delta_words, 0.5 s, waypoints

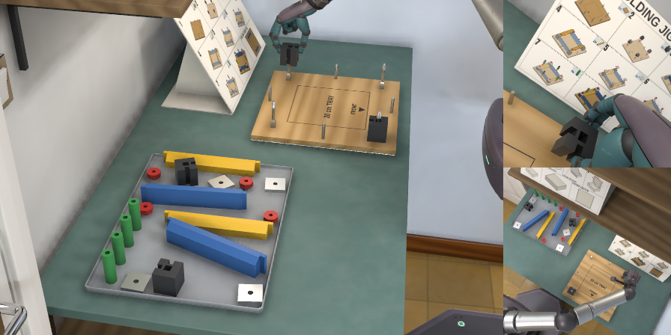R 104 844 1781, -1 100 -3, -98 0 21, 38, tips 14 20 124, 24 72 126, 6 73 125, -10 42 56, -22 41 51. Base. Camera 1755, 0 57 82, 100 0 0

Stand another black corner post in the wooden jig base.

R down 47 tipaway 0 close 14t503528492i498485496m500486496r500500500l501499501 B500501500
